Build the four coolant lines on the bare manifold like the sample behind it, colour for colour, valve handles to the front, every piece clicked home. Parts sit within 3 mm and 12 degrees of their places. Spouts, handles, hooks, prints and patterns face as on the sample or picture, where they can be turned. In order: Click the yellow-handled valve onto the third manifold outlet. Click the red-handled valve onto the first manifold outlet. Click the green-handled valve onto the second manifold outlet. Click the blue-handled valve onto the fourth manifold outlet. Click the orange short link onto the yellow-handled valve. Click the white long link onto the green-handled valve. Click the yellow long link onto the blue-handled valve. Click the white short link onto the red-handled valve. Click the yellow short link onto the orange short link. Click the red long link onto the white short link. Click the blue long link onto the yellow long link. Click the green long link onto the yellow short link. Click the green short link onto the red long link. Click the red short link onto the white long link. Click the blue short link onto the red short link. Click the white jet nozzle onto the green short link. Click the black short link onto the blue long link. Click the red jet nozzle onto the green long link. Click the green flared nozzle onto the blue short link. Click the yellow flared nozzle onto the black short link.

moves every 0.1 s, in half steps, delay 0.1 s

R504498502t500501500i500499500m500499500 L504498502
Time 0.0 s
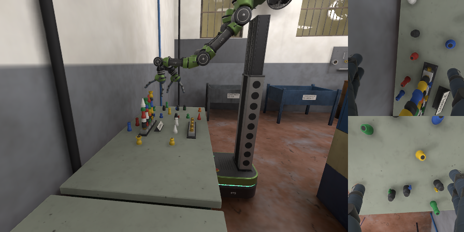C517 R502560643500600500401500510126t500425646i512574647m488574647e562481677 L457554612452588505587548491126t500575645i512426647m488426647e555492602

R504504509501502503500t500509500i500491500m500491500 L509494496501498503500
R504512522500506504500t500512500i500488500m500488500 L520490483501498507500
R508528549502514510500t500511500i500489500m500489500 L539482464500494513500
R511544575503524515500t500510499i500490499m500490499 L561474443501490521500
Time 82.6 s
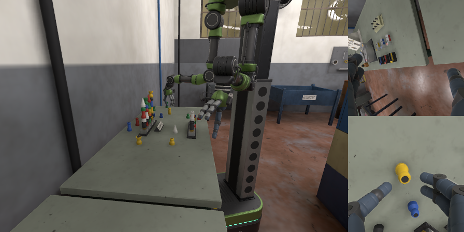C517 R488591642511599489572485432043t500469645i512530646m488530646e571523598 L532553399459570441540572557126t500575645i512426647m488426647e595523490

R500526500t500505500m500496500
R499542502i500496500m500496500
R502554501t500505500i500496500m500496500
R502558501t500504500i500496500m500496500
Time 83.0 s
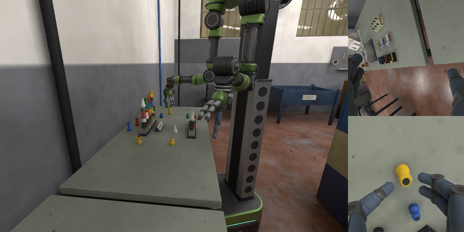C517 R488594642511599490572485432036t500473645i512526646m488527646e571523598 L532553399459570441540572557126t500575645i512426647m488426647e595523490

R502556501t500504500i500496500m500496500
R502546501t500504500i500496500m500496500
R502536501t500504500i500496500m500496500
R502522501t500504500i500496500m500496500
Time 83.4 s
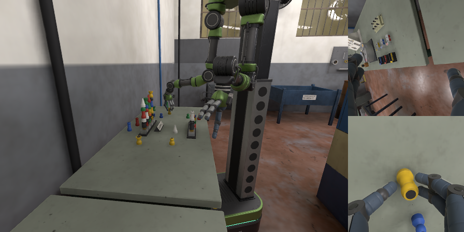C517 R487603642511599490572485432026t500478645i512522646m488522646e569523599 L532553399459570441540572557126t500575645i512426647m488426647e595523490

Rt500504500i500496500m500496500
Rt500504500i500496500m500496500
Rt500504500i500496500m500496500
Rt500499500i500499500m500496500
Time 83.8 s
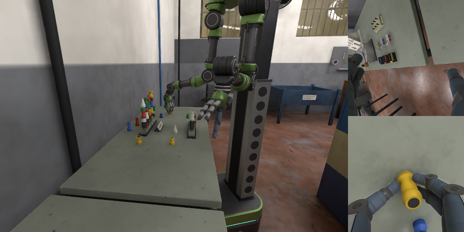C517 R487606642511599490572485432017t500483645i512517646m488518646e568522599 L532553399459570441540572557126t500575645i512426647m488426647e595523490

R503500499t500508497i500494498m500495498
Rt500518492i500487495m500488495
Rt500525487i500482492m500483492
Rt500523488m500483493
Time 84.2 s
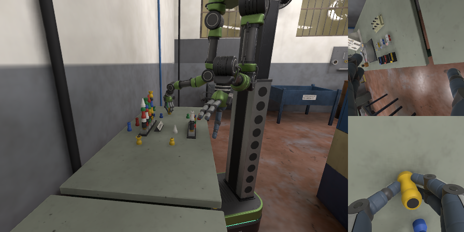C517 R488606642511599490572485432013t500485645i512516646m488516646e568522599 L532553399459570441540572557126t500575645i512426647m488426647e595523490

Ri500481493m500482493
R502490501i500481492
R501474498
R502446487
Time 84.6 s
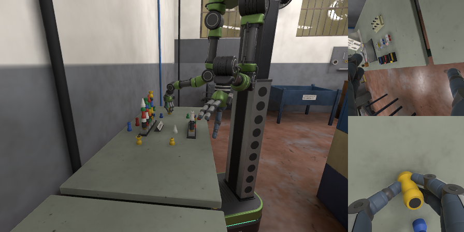C517 R488606642511599490572485432012t500486644i512516646m488516646e568522599 L532553399459570441540572557126t500575645i512426647m488426647e595523490

R506418467
R509402439500502500500
R513398408500506500500
R517404383
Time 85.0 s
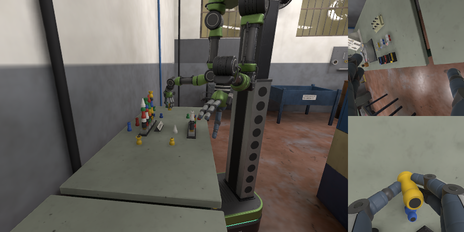C517 R488593636510599491571486431012t500486644i512516646m488516646e573523597 L532553399459570441540572557126t500575645i512426647m488426647e595523490

R520412369498508499500
R526424361498508499500
R534436355498508499500
R547448356
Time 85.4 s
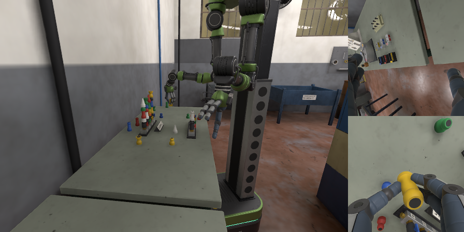C517 R491579615510599490568486428012t500486644i512516646m488516646e582522596 L532554399460570441540572557126t500575645i512426647m488426647e595523490

R564460358
R585472366
R605480379498498499500t500521490m500482492
R620486393499496502500
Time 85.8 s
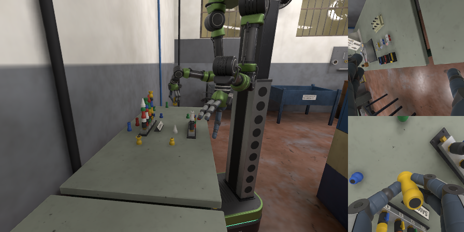C517 R502572592510599490567486427012t500486644i512516646m488516646e592520601 L532554398459570441540572557126t500575645i512426647m488426647e595523490

R632486406500492500500
R631492419500490500500
R622502432500490500500
R596516448
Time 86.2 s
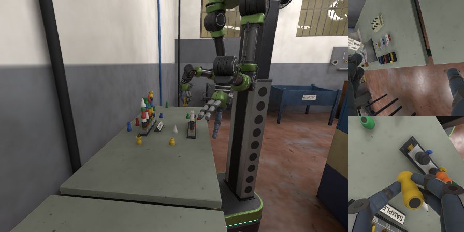C517 R525570575509599492571488431012t500486644i512516646m488516646e600515620 L532553399459570441540572557126t500575645i512426647m488426647e595523490

R564528468498496499500
R534530482
hold
hold
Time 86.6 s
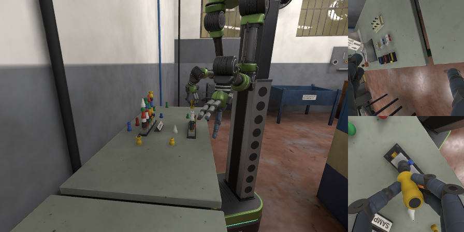C517 R533574571509599492572488432012t500486644i512516646m488516646e598514627 L532553399459570441540572557126t500575645i512426647m488426647e595523490

hold
hold
R501518503497500496500
R501534503496500495500
R501542503496500494500
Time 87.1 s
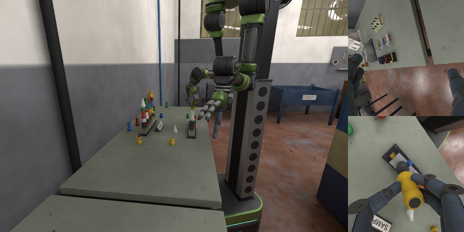C517 R533575570510599491572487432012t500486644i512516646m488516646e598514627 L532553399459570441540572557126t500575645i512426647m488426647e595523490

R501540503
R502536501
R502536501
R502536501
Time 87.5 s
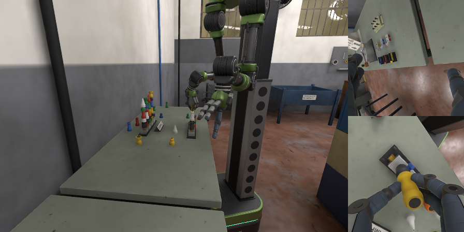C517 R533582570513599490572484432012t500486644i512516646m488516646e599514626 L532553399459570441540572557126t500575645i512426647m488426647e595523490

R501534503
R501532503t500520491i500480491m500481492
R501538503t500522489i500482493m500482493
hold
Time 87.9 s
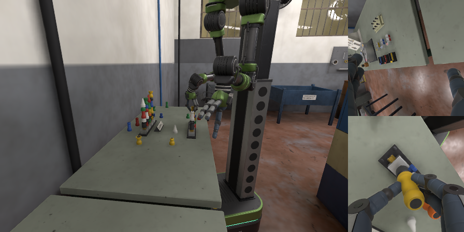C517 R533586570512599489572484432012t500487643i512516646m488516645e598514625 L532553399459570441540572557126t500575645i512426647m488426647e595522490

hold
R502524501
R504512502
R504504500
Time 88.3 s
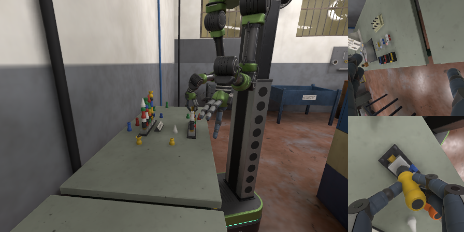C517 R533586571512599489572483432013t500488643i512518646m488518645e599514625 L532554399459570441540572557126t500575645i512426647m488426647e595522490

R504498500
R504496500
hold
R502498501
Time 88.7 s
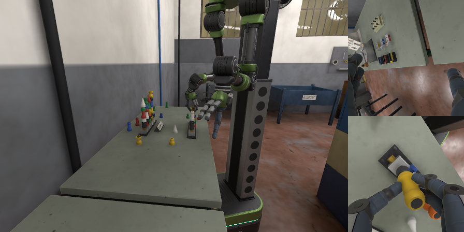C517 R533586571513599489572483432012t500487643i512517646m488517646e599514625 L532554399459570441540572557126t500575645i512426647m488426647e595523490

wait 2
Rt500516493i500486495m500486495
Rt500506498i500495499m500495499
R500500500t500499500i500501500m500501500
Rt500498500i500502500m500502500
Rt500497500i500503500m500503500
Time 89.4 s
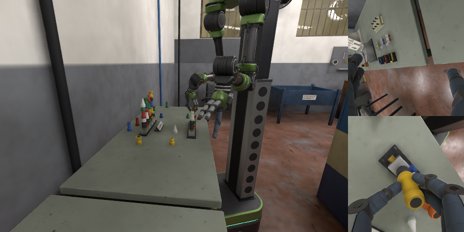C517 R533586571513599490572484432016t500485644i512518646m488518646e598514625 L532553399459570441540572557126t500575645i512426647m488426647e595523490

Rt500496500i500504500m500504500
Rt500485501i500512500m500512500
Rm500510500
Ri500507500m500507500
Rt500496501
